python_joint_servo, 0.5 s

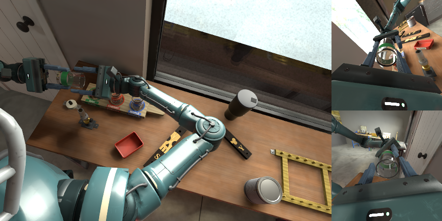R joints 81 51 -97 105 7 36 -130, 438 -21 214, 0 100 -1, 94 0 34, 67. L joints 46 43 -51 105 138 -44 58, 441 17 213, 0 -100 -1, -65 1 -76, 51. Torso joints 289. Base. Camera 65 -269 783, 45 -11 -89, 4 -99 14
right.servo_j([1.411, 0.896, -1.694, 1.839, 0.115, 0.634, -2.265])
right.gripper.move(0.067)
left.servo_j([0.795, 0.755, -0.886, 1.825, 2.412, -0.773, 1.011])
left.gripper.move(0.051)
torso.move(0.289)
base.move(0.000, 0.000, 0.000)

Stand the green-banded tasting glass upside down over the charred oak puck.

right.servo_j([1.427, 1.068, -1.717, 1.834, 0.084, 0.809, -2.246])
left.servo_j([0.914, 0.752, -0.973, 1.761, 2.307, -0.843, 1.085])
left.gripper.move(0.048)
